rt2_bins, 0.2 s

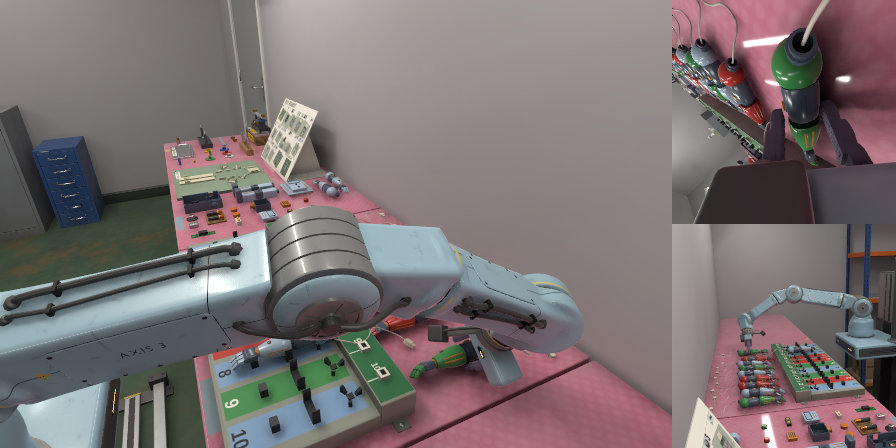R 735 6 13, -2 64 -77, -1 -77 -64, 37. Base. Camera 347 -388 492, 34 83 -44, 92 -39 -3

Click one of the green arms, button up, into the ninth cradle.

0 128 123 130 127 128 128 109 128 128 128
